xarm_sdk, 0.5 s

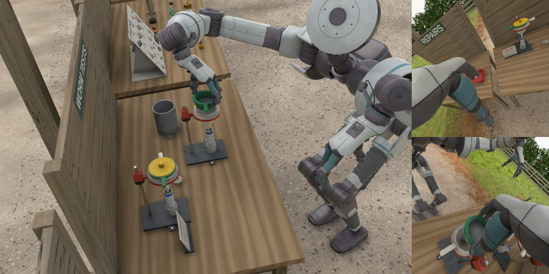R 630 -200 308, 2 0 -100, -31 95 -1, 89, tips 21 1 154, 33 110 155, 9 111 155. L 519 402 367, 0 0 -100, -100 0 0, 119, tips 21 14 152, 30 -130 154, 6 -130 154. Base. Camera 1152 955 1219, -30 -69 -66, -87 48 -10
right.set_servo_cartesian([630.2, -199.6, 308.4, -179.6, 0.9, -162.2])
right.set_gripper_position(635)
right.move_thumb(21.3, 1.3, 153.7)
right.move_index(33.4, 110.4, 155.2)
right.move_middle(8.8, 110.6, 154.6)
left.set_servo_cartesian([519.0, 401.6, 366.7, 180.0, -0.1, -90.0])
left.set_gripper_position(850)
left.move_thumb(21.4, 13.5, 151.9)
left.move_index(29.9, -129.6, 153.6)
left.move_middle(5.8, -130.1, 154.5)
base.move(0.0, 0.0, 0.0)

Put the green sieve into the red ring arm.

right.set_servo_cartesian([625.9, -213.3, 287.2, -179.2, 0.3, -154.1])
right.set_gripper_position(528)
right.move_thumb(21.4, 14.6, 154.4)
right.move_index(33.1, 103.7, 155.2)
right.move_middle(8.8, 104.4, 154.0)
left.set_servo_cartesian([519.2, 401.8, 366.7, 180.0, 0.0, -90.0])
base.move(0.2, 0.0, 0.0)
